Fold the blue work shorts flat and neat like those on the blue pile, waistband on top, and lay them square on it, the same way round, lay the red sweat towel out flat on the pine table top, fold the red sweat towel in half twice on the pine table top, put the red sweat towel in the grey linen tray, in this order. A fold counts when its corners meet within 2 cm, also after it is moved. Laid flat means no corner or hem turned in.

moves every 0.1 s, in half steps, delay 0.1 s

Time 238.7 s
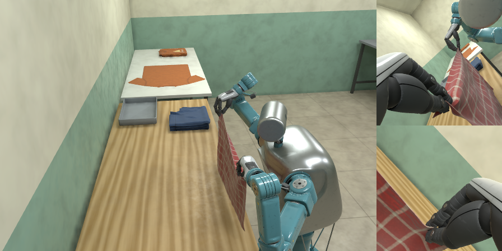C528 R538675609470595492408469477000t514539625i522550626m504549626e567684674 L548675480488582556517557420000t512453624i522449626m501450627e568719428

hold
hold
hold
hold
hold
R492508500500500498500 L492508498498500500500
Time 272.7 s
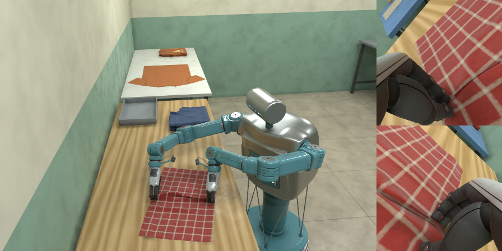C528 R456754546499600498484498401031t515521625i521568625m504566626e493718632 L522754535500600500509500600000t515463625i520449626m503448625e580696515

R500504500500498498500t500507499i500495500m500494499
Rt500507499i500495500m500494499
R500504498t500506500i500495500m500495500
R500504498502498500500t500505500i500495500m500495500
Rt500505500i500495500m500495500
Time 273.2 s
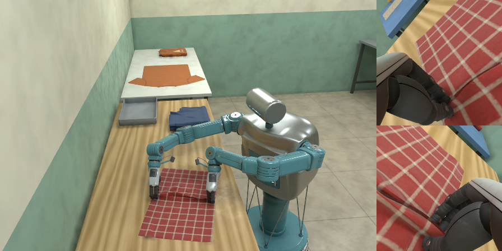C528 R456754546500600498485498401015t515529625i521560625m504558625e493718631 L522754535500600500509500600000t515463625i520449626m503448625e580696515

R500504498t500506500i500495500m500494500
Rt500506500i500495500m500495500
R500504498500498500500t500506500i500494500m500494500
Rt500507500i500494500m500494500
Rt500503499i500493499
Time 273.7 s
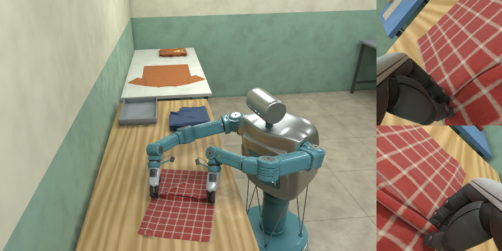C528 R456754546500600499487499401004t515533625i521554626m504550626e493718631 L522754535500600500509500600000t515463625i520449626m503448625e580696515

Rt501508498m501497499
R500506500500498500500t501515496i499492497m501495497
Rt502522493i498490496m501493496
R498504498502498500500t502523493i498489496
hold
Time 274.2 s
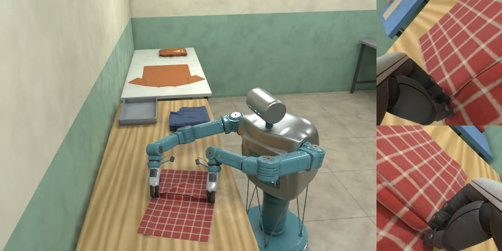C528 R456754546500600499488499401000t514534626i520549625m504549626e493718630 L522754535500600500509500600000t515463625i520449626m503448625e580696515

Rm501492496
hold
hold
hold
R500504502492500502500
R500502504482500502500
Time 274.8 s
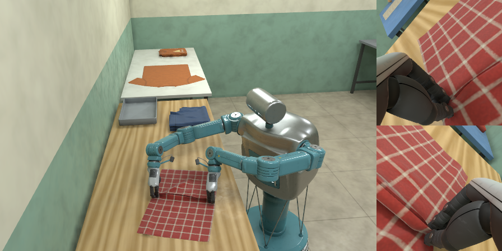C528 R456754546499600498488498401000t514534626i520549625m505549627e493718631 L522754535500600500509500600000t515463625i520449626m503448625e580696515

R500502506478500502500t503522492
R500502504480500502500
R500502502
R500502500496500500500
hold
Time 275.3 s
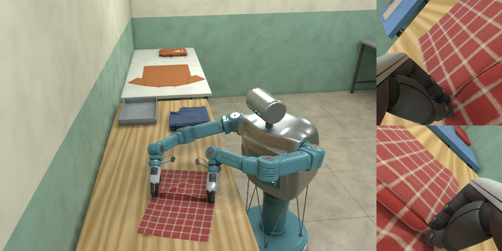C528 R456754546498599485488485402000t514534626i520549625m505549627e493723638 L522754535500600500509500600000t515463625i520449626m503448625e580696515

hold
R498504500t502520493i500491496m500494496
Rt502511496i501504501m500502498
R500504498t501500499i501510501m500510499
Rt501497499i501514501m500513499
Rt501494500i500512499m500512500
Rt501494500i500508499m500506500
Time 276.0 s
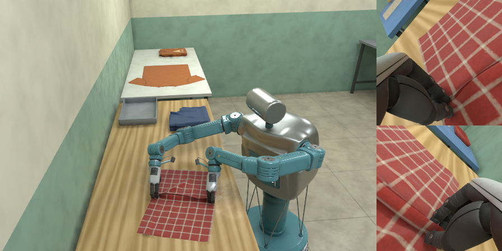C528 R456754546498599485488484402012t515534624i521560626m504562625e493723638 L522754535500600500509500600000t515463625i520449626m503448625e580696515

Rt500495500i500503500m500501500
Rt500495500
Ri500499500
R498502498
Rt500497501
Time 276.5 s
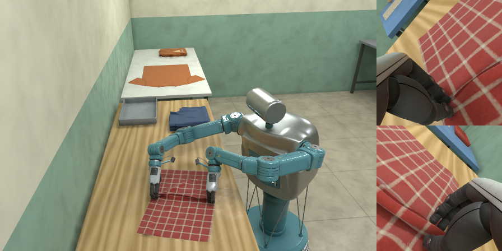C528 R456754546498599485488484402018t515530624i521563625m504563625e493723638 L522754535500600500509500600000t515463625i520449626m503448625e580696515

hold
R500502498t500498501
Rt500499501
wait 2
Rt499500500
R498504498504500500500
R498506498510500498500
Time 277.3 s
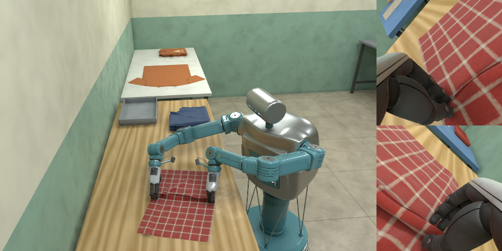C528 R456754546498599486488486402018t515530625i521563625m504563625e493722637 L522754535500600500509500600000t515463625i520449626m503448625e580696515

R498506496516500498500t499500500
R500506496518500498500
R500504496518500498500
R498504496520500498500
R498504498516500498500t500500501
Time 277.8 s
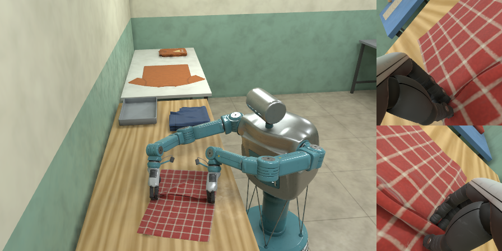C528 R456754545500600502488502401017t515531624i521563625m504563625e494717628 L522754535500600500509500600000t515463625i520449626m503448625e580696515

hold
Rt500501500
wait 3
Rt500506499i500496500m500496500
R500502502
R500502504t500506500i500496500m500496500
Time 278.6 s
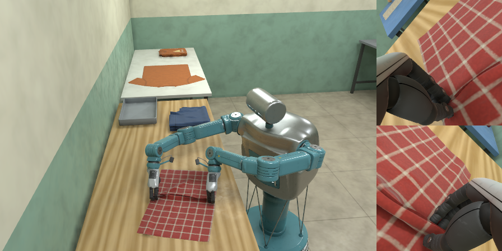C528 R456754545501600505488505401012t515534624i521561625m504561625e494716626 L522754535500600500509500600000t515463625i520449626m503448625e580696515

Rt500504500i500495500m500496500
R500502502502500500500t500504500m500496500
R500502502t500504500i500495500m500495500
R500502502t500504500i500495500m500495500
R500502504t500505500i500495500m500495500
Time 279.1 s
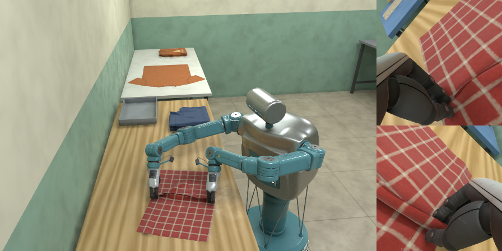C528 R456754546501600506488506401001t515539625i521555626m504555625e494716626 L522754535500600500509500600000t515463625i520449626m503448625e580696515

Rt500507500i500493499m500494500
R500502502502500498500t500503499i500493498m500493499
Rt501508497m500496498
Rt501516495i499490497m500494497
Rt502523492i498488495m501494496
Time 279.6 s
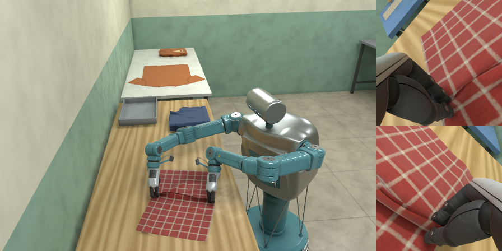C528 R456754547501600507488507401000t515537626i522551626m504552626e494716626 L522754535500600500509500600000t515463625i520449626m503448625e580696515

Rt502523492i498487495m501493496
Rt502523492
hold
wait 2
R500498500 L500494500
R500492500498500500500 L500488500
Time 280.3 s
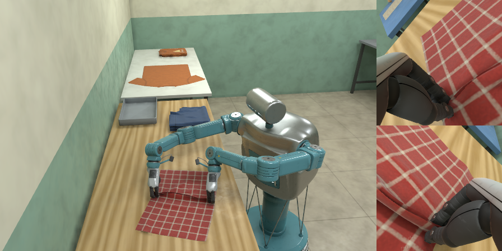C528 R456754547501600507488507401000t515538626i521551626m504552626e494716626 L522754535500600500509500600000t515463625i520449626m503448625e580695515

R500486500 L500482498
R500480500496500502500 L500480500
R500478500 L500476500
R500478500496500500500 L500474500
R500476500496500500500 L498472500
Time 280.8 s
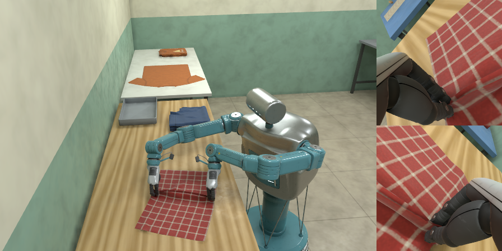C528 R456750547500600505488505401000t515538626i521551626m504551626e493714628 L522748535500600500509500600000t515462625i520448626m504450625e580692515

R500474500496500500500 L498470500e504478504
R500470500494500500500 L500466500500502500500e506470504
R500466500492500502500 L500460500498502500500
R498462500492502502500e496484512 L500456498496504500500e506466508
R498458498492504502500e496482512 L498452498494504502500e508464510
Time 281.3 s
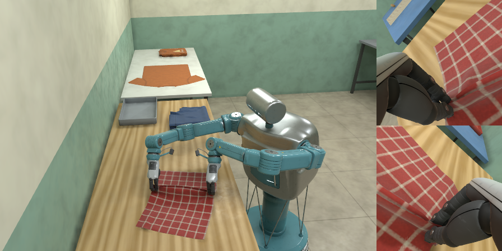C528 R456742546500600499488499401000t515538626i521551626m504551626e493711630 L522739535500600499510501599000t515462625i520448626m504450625e582685516

R500454498490506500500e498484514 L500448496490506502500e508466508
R498452498488506500500 L500446494488508502500e506470510
R498450498486506502500 L500444492486508502500e510466508
R498450496486506504500 L500446492486508502500
R498450494488506504500 L496446488488508502500
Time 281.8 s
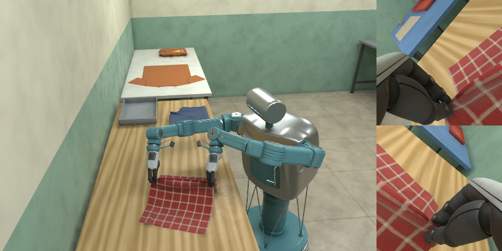C528 R456728545498599488483488402000t515538626i521551626m504551626e492707633 L522724533498599488517512598000t515462625i520448626m504450625e584676518

R496450494488506502500 L494448484488508502500
R496448490486508502500 L494448476486508504500e518462508
R496446488486508504500 L492446472486508504500e520464506
R494446486486508504500 L490446466486508504500e518472502
R494450484486508504500 L488450462486508504500
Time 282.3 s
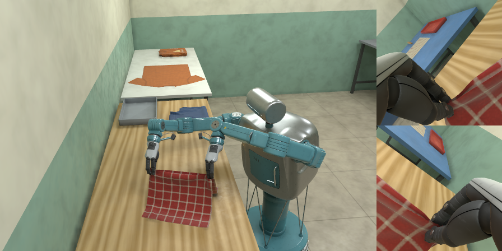C528 R454714542494597476477476406000t515538626i521551626m504551625e492704633 L520710527494597477524524594000t515462625i520448626m504450625e589668520

R494454482486508504500 L487456460486508504500
R494462482486510504500 L487462458486510504500
R492468480488512504500 L485468456488510504500
R494472480488512504500 L483472454488512506500
R492474480488512504500 L481476452488514506500
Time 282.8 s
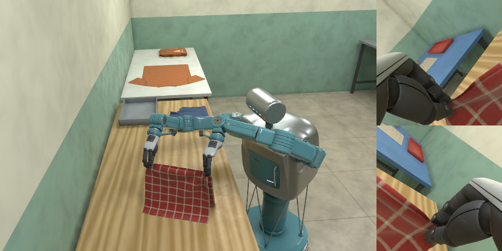C528 R452703537488593465469463412000t515538626i521551626m504551625e492701631 L516698515488593466531536588000t515462625i520448626m504450625e593665517

R492478478490514504500 L481478448490514504500
R492480476490516504500 L479478444490516504500e522496478
R494480476490516506500 L477480442490516506500
R494480476492516506500 L477480444492516506500
R494482474492516506500 L477484442492516504500
